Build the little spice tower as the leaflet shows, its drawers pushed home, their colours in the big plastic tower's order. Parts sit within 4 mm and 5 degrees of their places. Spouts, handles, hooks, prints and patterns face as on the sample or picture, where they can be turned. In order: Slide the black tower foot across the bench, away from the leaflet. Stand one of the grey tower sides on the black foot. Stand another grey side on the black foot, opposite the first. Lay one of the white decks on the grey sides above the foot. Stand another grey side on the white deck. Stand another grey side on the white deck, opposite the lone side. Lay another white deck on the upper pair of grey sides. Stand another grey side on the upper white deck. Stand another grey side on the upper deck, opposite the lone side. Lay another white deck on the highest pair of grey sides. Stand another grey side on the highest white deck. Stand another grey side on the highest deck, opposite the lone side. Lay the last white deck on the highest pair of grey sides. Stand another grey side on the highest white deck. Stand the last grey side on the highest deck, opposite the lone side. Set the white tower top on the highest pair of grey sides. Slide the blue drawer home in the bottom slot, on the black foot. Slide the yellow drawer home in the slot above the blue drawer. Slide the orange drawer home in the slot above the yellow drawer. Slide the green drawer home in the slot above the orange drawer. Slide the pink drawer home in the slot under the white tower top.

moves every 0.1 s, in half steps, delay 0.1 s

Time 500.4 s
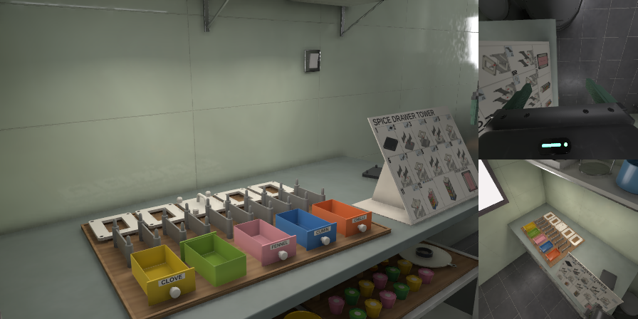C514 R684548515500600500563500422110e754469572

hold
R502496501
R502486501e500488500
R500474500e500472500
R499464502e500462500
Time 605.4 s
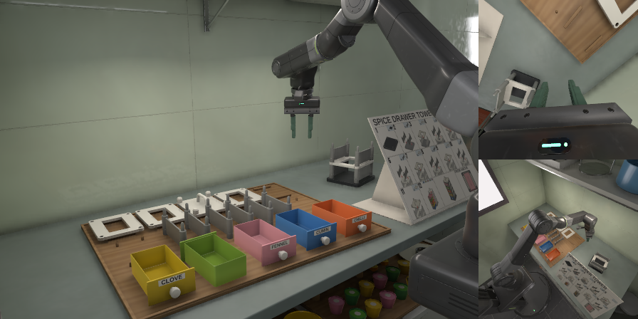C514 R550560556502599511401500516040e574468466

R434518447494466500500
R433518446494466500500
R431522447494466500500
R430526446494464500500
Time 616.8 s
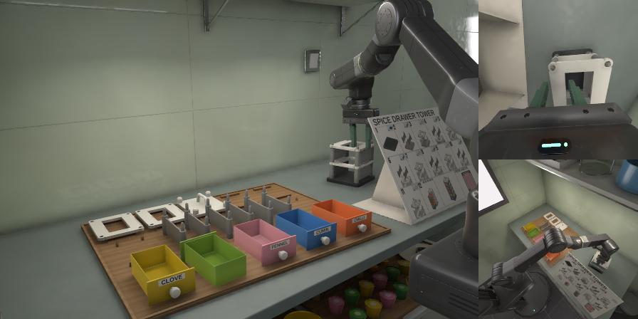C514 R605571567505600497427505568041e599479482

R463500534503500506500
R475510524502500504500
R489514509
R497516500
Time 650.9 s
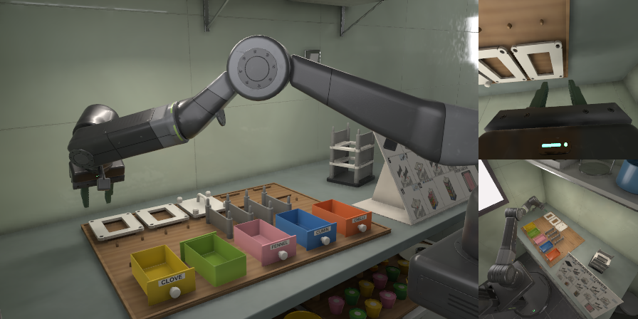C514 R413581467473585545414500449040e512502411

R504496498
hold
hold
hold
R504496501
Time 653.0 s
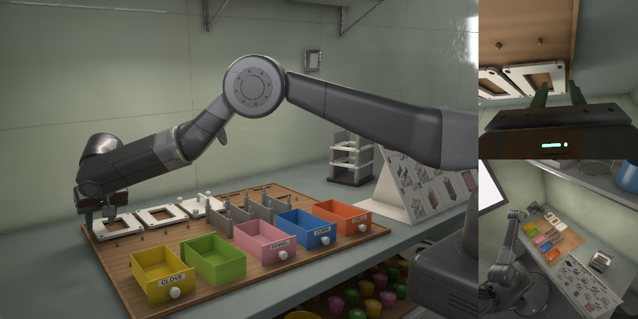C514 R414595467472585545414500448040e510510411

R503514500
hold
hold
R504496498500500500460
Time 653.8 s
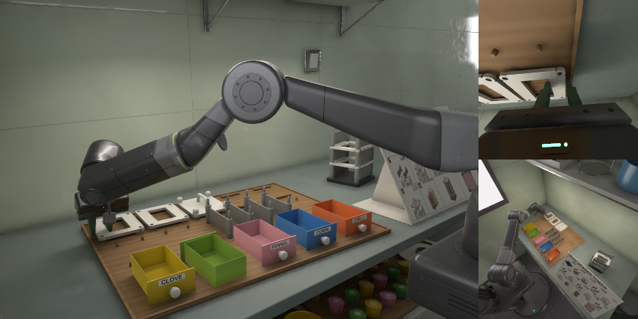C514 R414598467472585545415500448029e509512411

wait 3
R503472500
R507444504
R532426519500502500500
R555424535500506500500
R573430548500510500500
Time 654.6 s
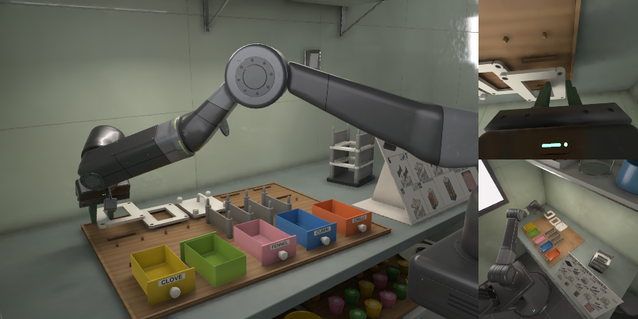C514 R416589469473585546414500449029e512503412

R583442552500514500500
R586450555500516500500
R586452555501516499500
R589456557501516499500
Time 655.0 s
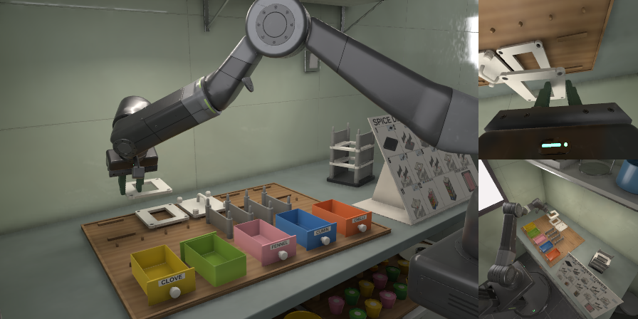C514 R433576480477585548410499457029e521484417

R590458556500518500500
R591462557500520500500
R590464559500520500500
R590464559501520499500
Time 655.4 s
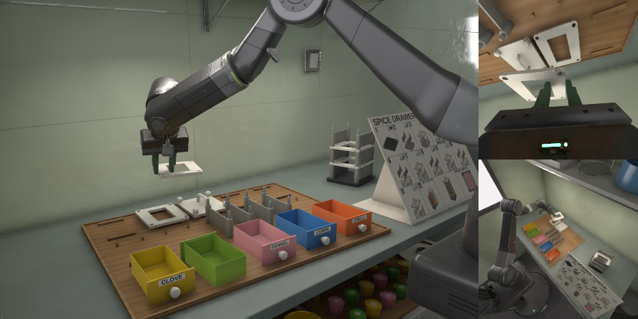C514 R453567493483585551405499470029e531472423

R593466559501520499500
R593470559500520500500
R593470559500520500500
R593470559500522500500
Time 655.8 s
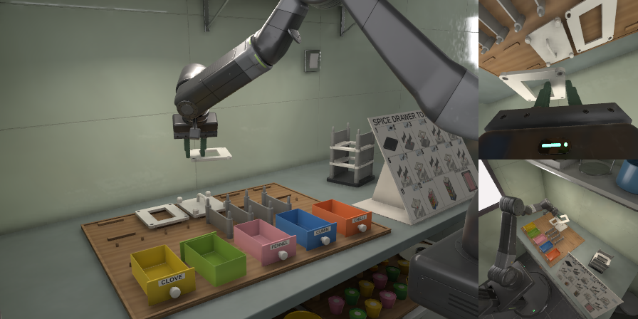C514 R473560506491585553401499484029e541463428

R594470557500522500500
R594470557501522499500
R591470557501522499500
R591470557500522500500
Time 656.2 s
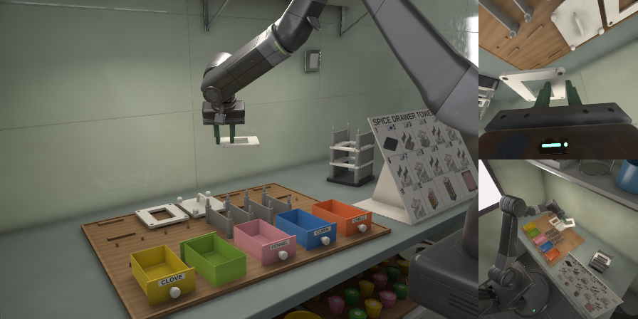C514 R493554519500585553400500501029e550458434

R593470559500522500500
R594474557501522499500
R594476557501522499500
R593474559500522500500
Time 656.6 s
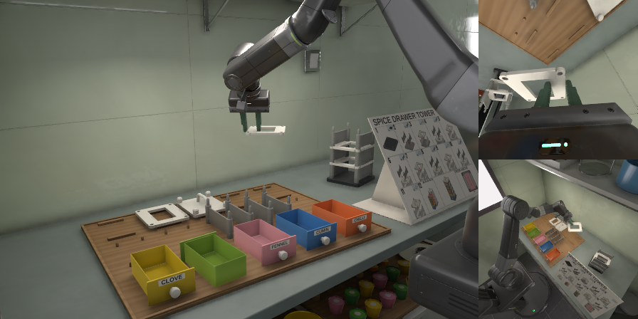C514 R513548533509585552402500518029e559455439

R593474559500522500500
R593478556501522499500
R593480556501520499500
R591480557500520500500
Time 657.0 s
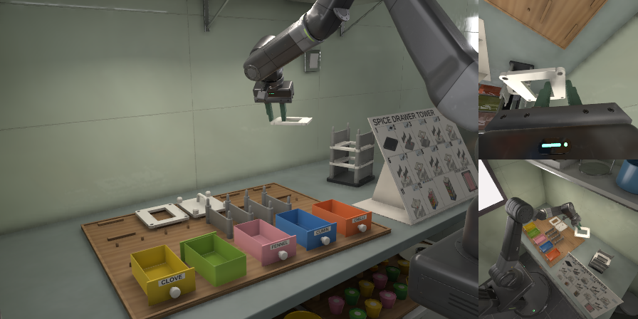C514 R534543546518585550406500534029e566454445

R594482557500520500500
R594484557501520499500
R594486557501518499500
R591488557501518499500
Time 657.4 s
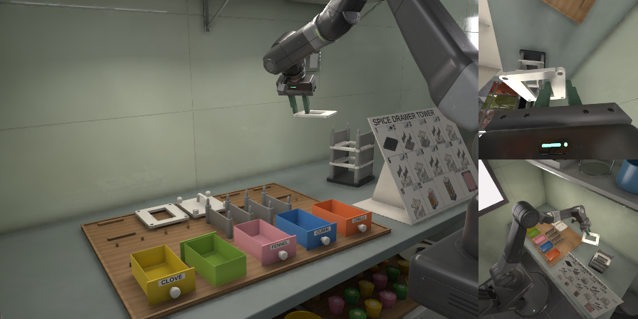C514 R555539559525585547412500548029e573456453

R593492556500518500500
R593498556500516500500
R593504556501516499500
R586516555501514499500
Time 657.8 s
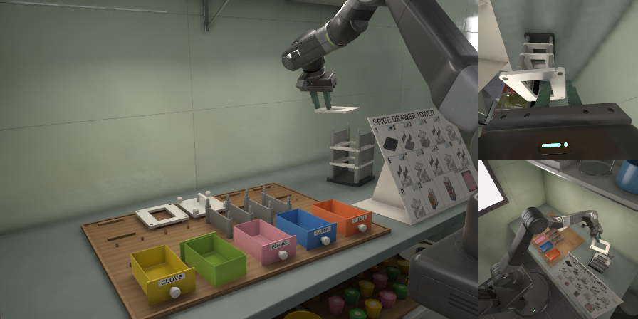C514 R575538572531585542420500559029e580461463

R574528547501512499500
R549534529501510499500
R525532512500506500500
R509518502
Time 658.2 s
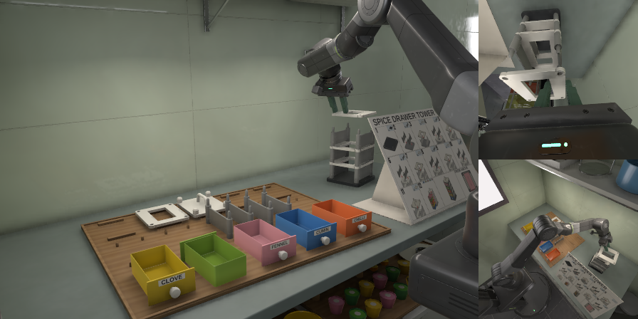C514 R591544583536585539426500567029e585469472

R501504499
R498498496501500499500
hold
hold
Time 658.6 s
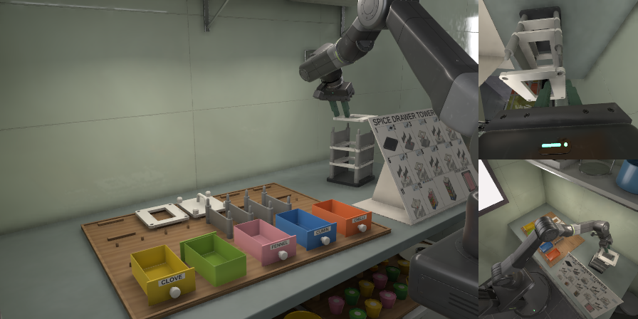C514 R592547583536585539426500568029e585471474

hold
hold
R498498496
R497498494
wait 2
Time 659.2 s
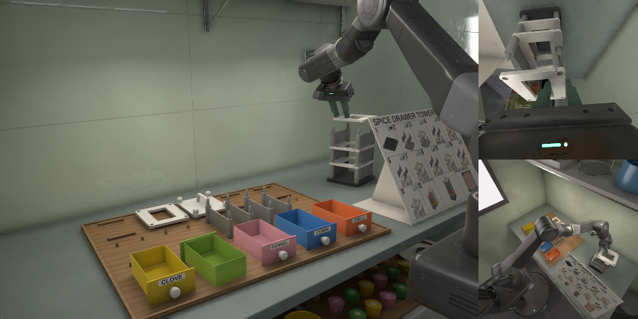C514 R592547583536585539426500568029e585471473

hold
hold
R500496497
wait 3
R493508490501502501500
R487520485
R488524486500502500500
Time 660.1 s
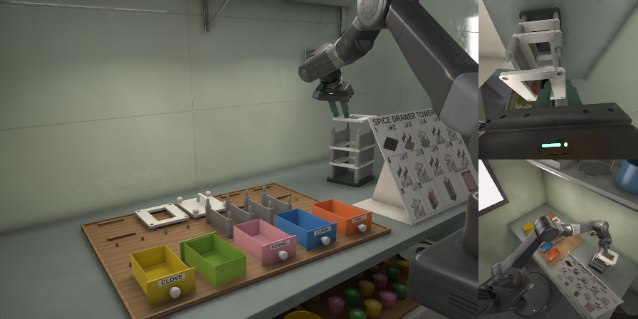C514 R591548582536585539427500568029e585470473

R494522492
R498522496
R500518497
R500518497
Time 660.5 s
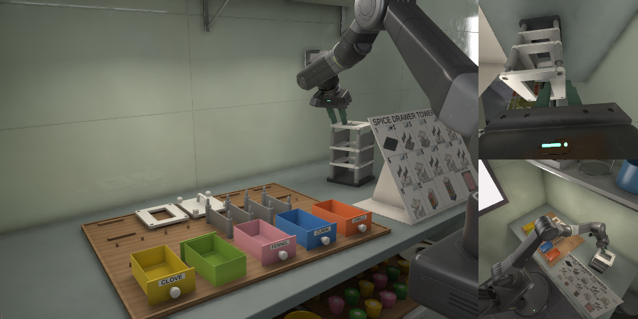C514 R590553581536585539427500569029e584472474

R500520497
R501520499
R500524497501500499500
R500522497
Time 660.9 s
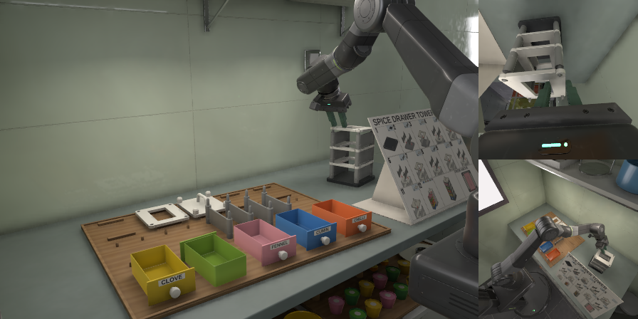C514 R590556581537584539427500569029e583473474

hold
R503506497
R503502497
R503500497
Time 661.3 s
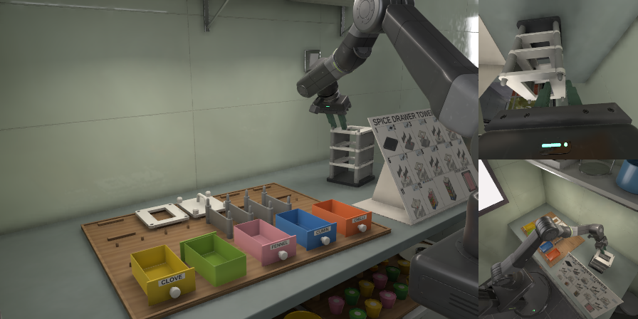C514 R590557581538583540427499569029e583473474

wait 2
R501500499500500500511
R501498499
hold
R501496499
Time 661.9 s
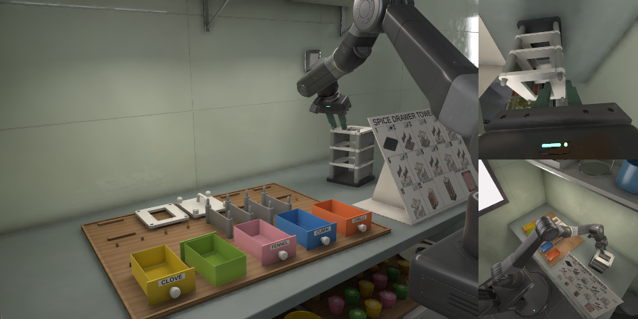C514 R590557581537584540427500569037e583473474

hold
hold
hold
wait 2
R500470497
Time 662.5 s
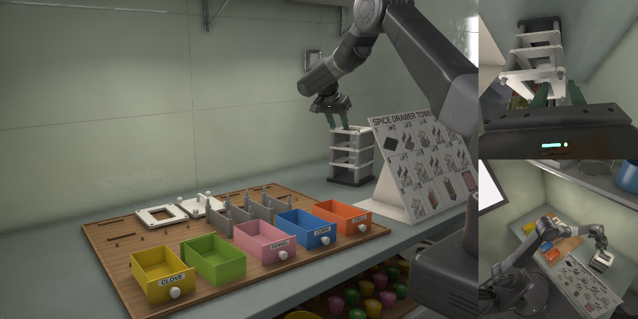C514 R590557581537584540427500569040e583473474

R497440494
R484428479499498501500
R466436460499496501500
R445454441497490503500
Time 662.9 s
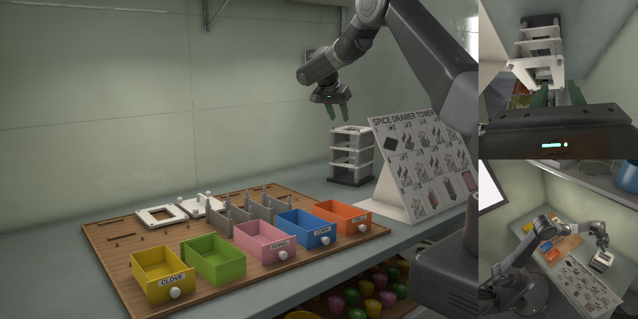C514 R589547580537584540427499568040e584468471

R429474426493482505500
R422488420492478506500
R420498418492476506500
R420506418490476507500
